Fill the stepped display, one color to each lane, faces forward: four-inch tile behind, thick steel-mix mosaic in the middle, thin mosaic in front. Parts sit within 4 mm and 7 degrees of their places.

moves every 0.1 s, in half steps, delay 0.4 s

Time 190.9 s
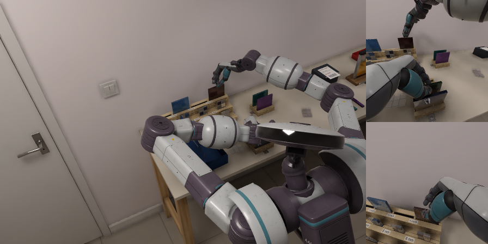C542 R516783636449584483462495592014t522542653i530576655m506577654e647759554 L565812563545584529541509409003t522453653i530430654m506429654e451728487

R561518416i499500500e588502465 L498454500498500502500t502480492i500513495m501506497
R560520414496498499500 L490446502496500501500t503478491i500514494m501507497
R558520412 L470448510496500501500e486452474
R558520414 L438458519496500501500e470458459
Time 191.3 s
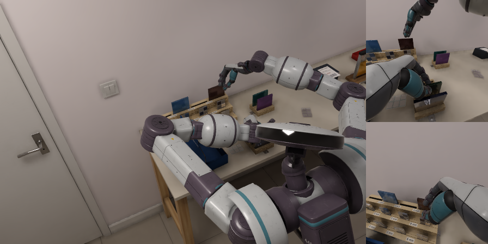C542 R526780623450585483461496592015t522540653i530576655m506576654e660757551 L565809563545584529541509409003t522453653i529430654m505429654e450727487

R558522416 L413470527e454470446
R558520414496498497500 L398476531498500500500e447478439
R558520414 L396476530e451480440
R560520414 L396478529498500502500e456482443
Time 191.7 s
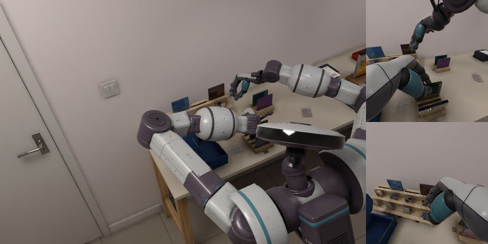C542 R539784604450585482461496592016t521540653i529576655m506576654e679758542 L561799565544586527541507409002t522452653i530430654m506429654e449718483

R560520414 L398476531e462482446
R560522414496498499500 L398478531e466486448
R557520418 L396476530e471484451
R555522419 L396478530498500500500e476482456
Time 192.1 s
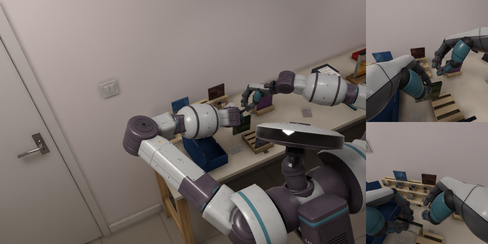C542 R551788586450585482461497592016t521540653i529576655m506576654e695757531 L539794571544586525541506409002t522452653i530430654m506429654e438713471

R547530430496498497500 L396478530e483480463
R531546456 L396476530e489478468
R516552478496496499500 L398476531500498502500e488488472
R505546493496498499500 L396480532e478518474
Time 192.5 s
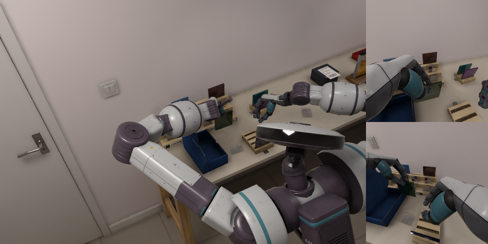C542 R564792567451585481461498592016t521540653i529576655m506576654e710754518 L517789578544586524540505409002t522452653i530430654m506429654e431709460

R502530500 L396480532498500502500e477526478
L394480530e484518483
R500502500 L398478529e488516488
L398476529500498502500e489522494
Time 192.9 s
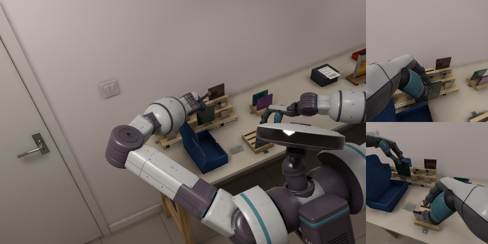C542 R570802558452585479459500591016t521540653i529576655m506576654e718753509 L495784585544587523541504409002t522452653i530430654m506429654e428705452

L398476531e490522496
L398480531e491530503
L398480531e495530509
L401486527498498502500e498532514
